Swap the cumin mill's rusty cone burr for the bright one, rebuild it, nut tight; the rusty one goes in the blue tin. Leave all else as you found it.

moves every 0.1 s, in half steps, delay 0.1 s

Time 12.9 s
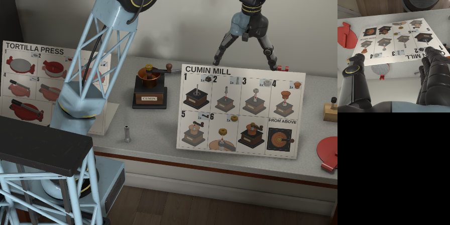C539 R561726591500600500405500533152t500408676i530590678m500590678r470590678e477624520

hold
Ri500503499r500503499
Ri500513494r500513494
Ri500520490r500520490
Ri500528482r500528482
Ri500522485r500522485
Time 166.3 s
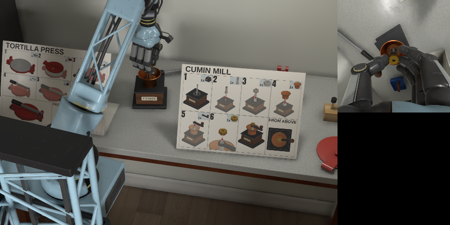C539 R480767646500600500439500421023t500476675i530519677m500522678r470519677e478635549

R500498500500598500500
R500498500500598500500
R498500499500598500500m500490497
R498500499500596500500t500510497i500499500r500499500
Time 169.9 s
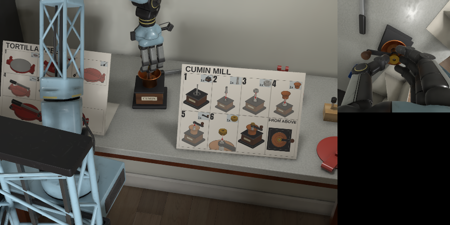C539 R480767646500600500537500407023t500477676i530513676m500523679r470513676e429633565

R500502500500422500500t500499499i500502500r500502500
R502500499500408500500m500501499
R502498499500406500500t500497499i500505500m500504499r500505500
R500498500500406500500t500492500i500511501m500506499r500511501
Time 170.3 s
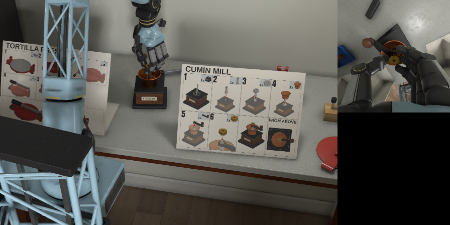C539 R480767646500600500582500442026t500475675i530515676m500525679r470515676e434632563

R500498500500406500500t500491500i500511501m500504499r500511501
R500500500500406500500t500495501i500509502m500501500r500509502
R500500500500408500500t500500501r500505501
R500500500500408500500t500502500m500499500
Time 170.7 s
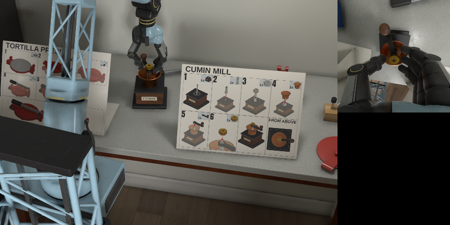C539 R480767646500600500600500508038t500468676i530526678m500529678r470526678e440631561

R500498500500406500500i500501500
R502498499500406500500i500501500
R502500499500408500500
R500500500500408500500
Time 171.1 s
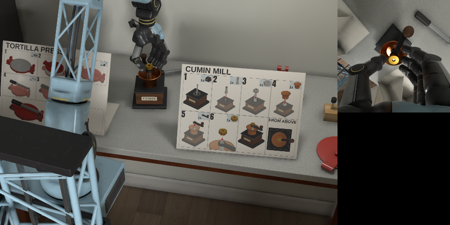C539 R480767646501600500572500569036t500470676i530527678m500528678r470528678e446630559

R499500498500406500500
R499500498500406500500
R502500499500408500500
R500500500500408500500
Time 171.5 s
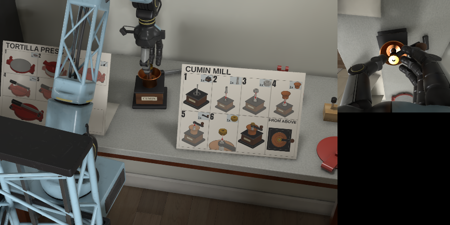C539 R480767646501600500512500599036t500470676i530528678m500528678r470528678e452630556

R500500500500408500500
R500500500500406500500
R500500500500406500500
R500500500500408500500
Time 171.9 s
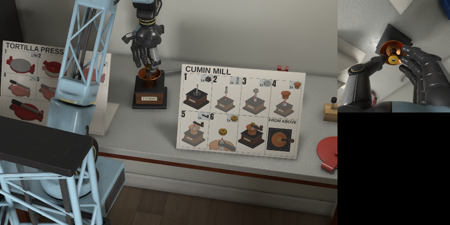C539 R480767646500600500446500584036t500470676i530528678m500528678r470528678e458631554

R500500500500408500500
R500500500500406500500
R502500499500406500500
R500500500500408500500
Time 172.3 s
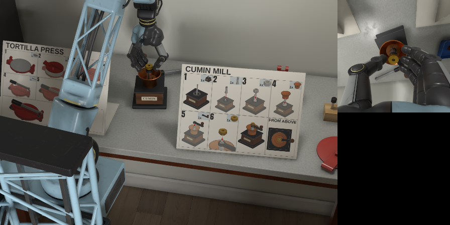C539 R480767646500600500405500531036t500470676i530528678m500528678r470528678e465632552

R500500500500408500500
R500500500499404498500
R499500498499404498500
R500500500500404500500
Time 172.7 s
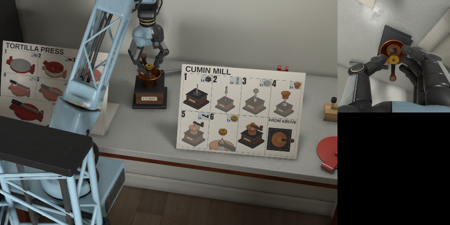C539 R480767646500600500407500462036t500470676i530528678m500528678r470528678e472633551

R500500500500404500500
R502500499500414500500
R500500500500450500500
hold
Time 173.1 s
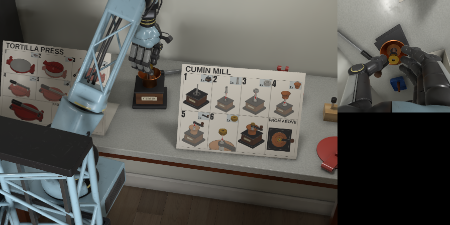C539 R480767646500600500448500414036t500470676i530528678m500528678r470528678e480636549

hold
hold
Rt500502500i500498500m500498500r500498500
Rt500505500i500494500m500494500r500494500
Rt500509500i500491500m500491500r500495500
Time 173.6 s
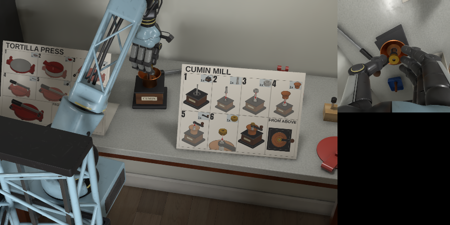C539 R480767646500600500450500413034t500470676i530527678m500528678r470527678e480636548

R500500500500502500500t500504500i500495500m500495500r500495500
Rt500505500i500495500m500499500r500495500
Rt500499500i500497500r500495500
R499500498500502500500t500504499i500498499m500497499r500499499
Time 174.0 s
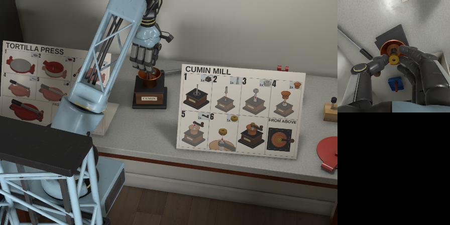C539 R480767646500600500449500414025t500475676i530520678m500524678r470520678e480636549

R499500498500508500500t500508497i500497498m500494498r500499498
R500500500500540500500t500512496i500496498m500492498r500497498
R500500500500576500500r500497499
R499498498500594500500
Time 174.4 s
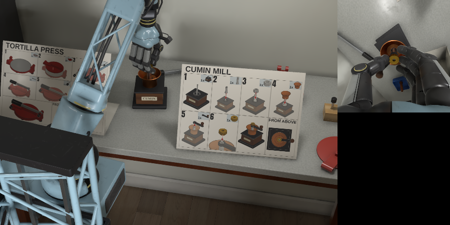C539 R480767646500600500439500421023t500477675i530517677m500523678r470518676e479636549

R498500499500596500500i500498500m500491498
R498500499501598502500r500499500
R498498499501598502500t500510497
R498500499500598500500
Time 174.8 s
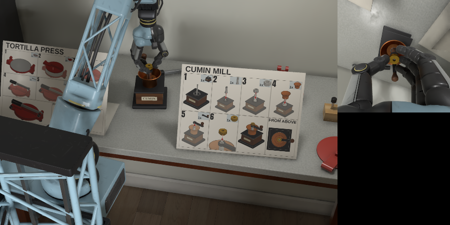C539 R480767646500600500401500488022t500478675i530514676m500523679r470516676e471633551

R498500501500596500500r500499500
R496498501500594500500i500499500m500490497
R496500501500594500500
R496500501500594500500
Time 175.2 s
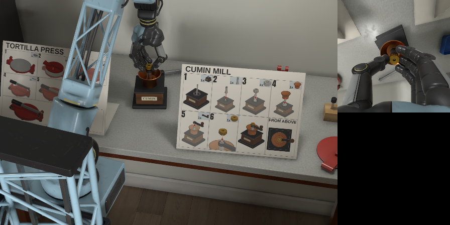C539 R480767646500600500416500555022t500478676i530513676m500523679r470515676e464631553

R496500501500594500500
R499500502500592500500
R499500502500592500500
R499500502501594502500
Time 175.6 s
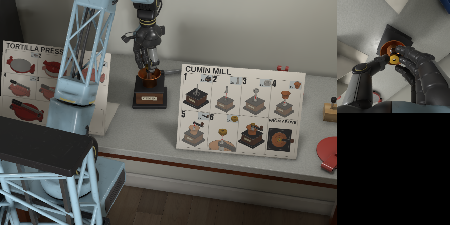C539 R480767646500600500470500595022t500478676i530513676m500523679r470515676e457630555

R499500502501594502500
R499500502500594500500
R499500502500594500500
R499500502500594500500
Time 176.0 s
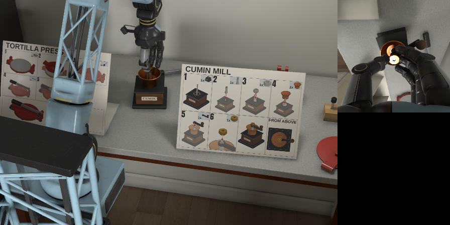C539 R480767646500600500537500593022t500478676i530513676m500523679r470515676e451630557

R501500502500592500500
R501500502500592500500
R501500502500594500500
R501500502500594500500
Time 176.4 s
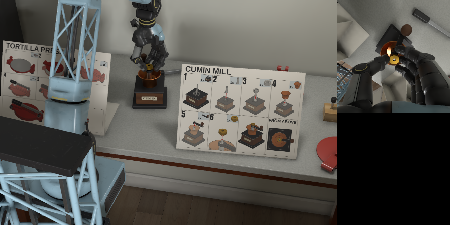C539 R480767646500600500587500549022t500478676i530513676m500523679r470515676e445630559

R501500502500594500500
R501500502500594500500
R502500501500594500500
R502500499500592500500
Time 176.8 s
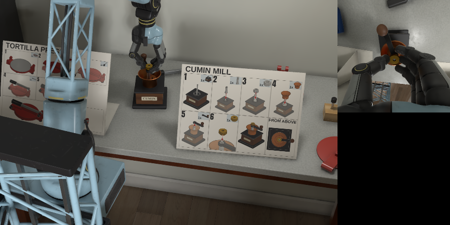C539 R480767646500600500598500481022t500478676i530513676m500523679r470515676e439631561

R502500499500592500500
R502500499500594500500
R502500499500596500500
R502500499501586502500
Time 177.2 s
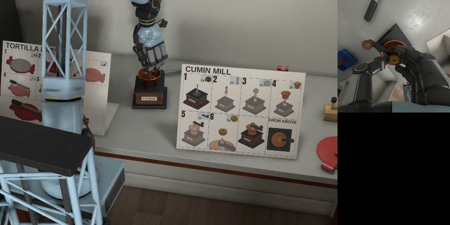C539 R480767646500600500571500429022t500478676i530513676m500523679r470515676e432632564

R499500498500550500500
R499500498500516500500
hold
hold
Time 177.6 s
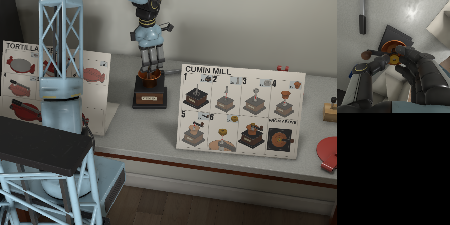C539 R480767646500600500537500407022t500478676i530513676m500523679r470515676e428633565

Rt500507498m500493498
R499500498500492500500t500502500m500498500
R499502498500460500500t500499500m500501500
R499502498500426500500i500501500r500501500
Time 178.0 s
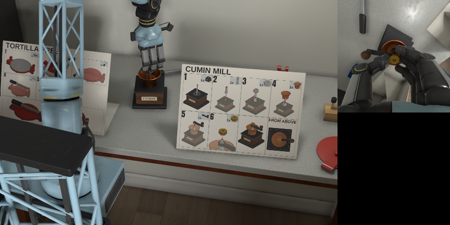C539 R480767646500600500542500409024t500477676i530513676m500524679r470515676e429633565

R502500499500408500500t500499500i500502500m500501500r500502500
R502498499500406500500t500499499
R500498500500406500500t500497499i500505500m500504499r500505500
R500500500500406500500t500493499i500511501m500506499r500509501
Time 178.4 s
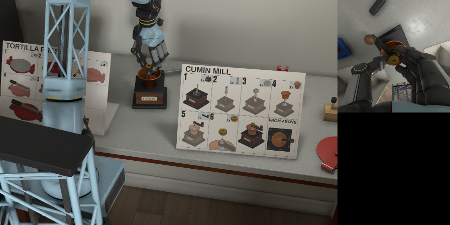C539 R480767646500600500589500454027t500475676i530514676m500525679r470517676e435632563

R500500500500406500500t500493500i500512502m500504500r500509502
R500500500500408500500t500496500m500501500r500507501
R500500500500408500500i500505501m500499500r500504501
R500500500500406500500
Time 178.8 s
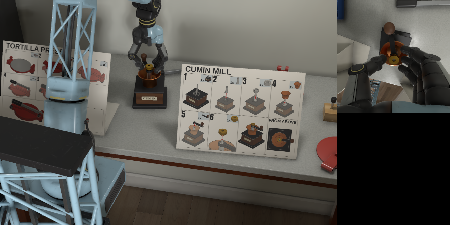C539 R480768646500600500598500521037t500469676i530526678m500529678r470526677e441631561

R500498500500406500500r500502500
R500498500500408500500i500501500r500501500
R500498500500408500500
R502500499500406500500
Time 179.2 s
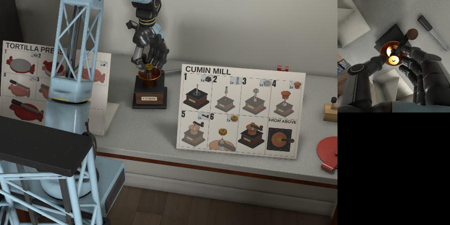C539 R480768646501600500562500578036t500469676i530528678m500529678r470528678e447630559

R501500498500406500500
R499500498500408500500
R500500500500408500500
R500500500500406500500
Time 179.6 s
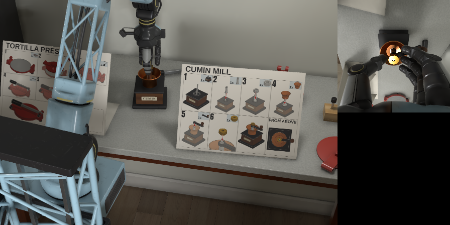C539 R480767646501600500507500600036t500469675i530528678m500529678r470528678e453630556

R502500499500406500500
R502500499500408500500
R500500500500408500500
R500500500500406500500e538506489
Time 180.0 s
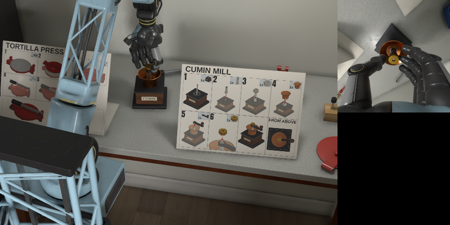C539 R480768646500600500435500576036t500469675i530528678m500529678r470528678e459631554

R500500500500406500500
R502500499500406500500
R500500500500406500500
R500500500500404500500
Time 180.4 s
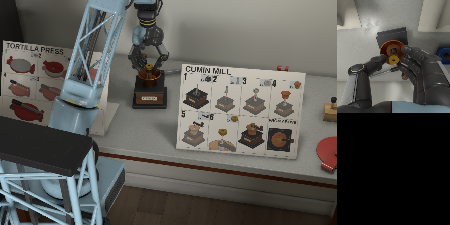C539 R480768646500600500401500517036t500469675i530528678m500529678r470528678e467632552

R500500500500404500500
R500500500500404500500
R500500500500402500500
R500500500500402500500
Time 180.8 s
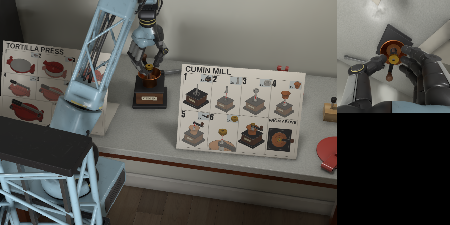C539 R480768646500600500414500449036t500469675i530528678m500529678r470528678e474634550

R500500500500412500500
R500500500500448500500
R500500500502482499500
hold
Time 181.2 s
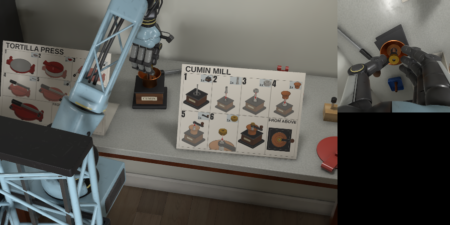C539 R480768646500600500450500413036t500469675i530528678m500529678r470528678e481636549

hold
Rt500501500i500498500m500497500r500499500
Rt500505500i500494500m500494500r500495500
R499498498500502500500t500508500i500491500m500491500r500492500
Rt500510500i500495500m500495500r500495500
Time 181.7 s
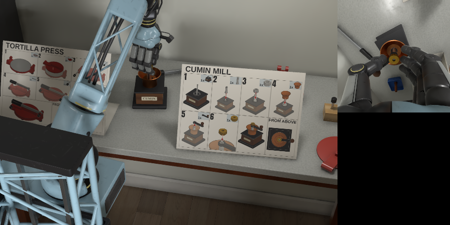C539 R480768646500600501450500413033t500470675i530526678m500526678r470526678e481636548

R500500500500502500500t500504500i500495500m500494500r500496500
Rt500499500i500499500m500498499r500499500
R500500500498502501500t500503498i500498499m500495498
R500500500500508500500t500508497i500497499m500494498r500497499
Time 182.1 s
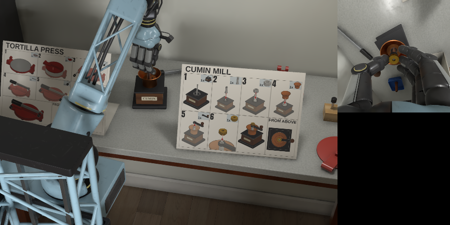C539 R480767646500600500449500414025t500475676i530520678m500523679r470521678e481636548

R500500500500540500500t500512496i500495498m500493498r500495499
R500500500500576500500m500492498
R498500501500594500500r500497499
R499500498500598500500i500498500m500490497
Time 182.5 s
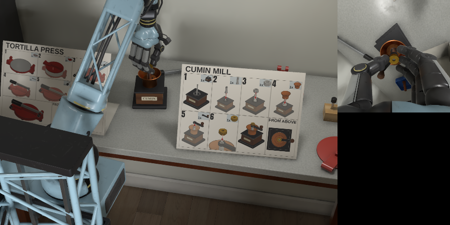C539 R480768646500600500427500432023t500477675i530516676m500523679r470517677e477635549

R499500498500598500500
R498500501500598500500r500499500
R498500501500596500500
R498498501500596500500
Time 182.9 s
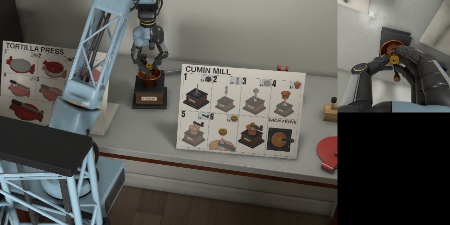C539 R480768646500600500400500497022t500477675i530514676m500523679r470516676e469633551

R498498501500594500500
R498500501500594500500
R498500501500592500500
R498500501500592500500
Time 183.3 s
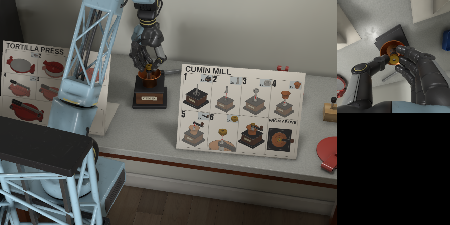C539 R480768646500600500422500562022t500477675i530514676m500523679r470515676e462631553

R498500501500594500500
R499498502500594500500
R499498502500592500500
R499500502500592500500
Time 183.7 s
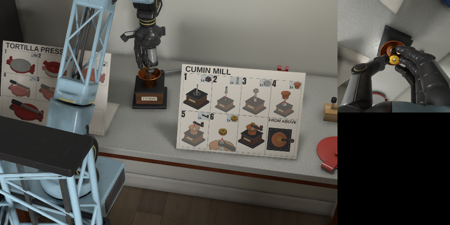C539 R480768646500600500470500596022t500477675i530514676m500523679r470515676e456631555

R499500502500594500500t500510497i500499500
R501498502500594500500
R501498502500592500500
R501500502500592500500
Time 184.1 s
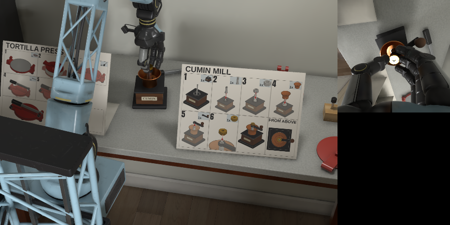C539 R480768646500600500545500589022t500477675i530513676m500523679r470515676e450630557

R501500502500594500500
R501500502500594500500
R501500502500592500500
R501500502500592500500
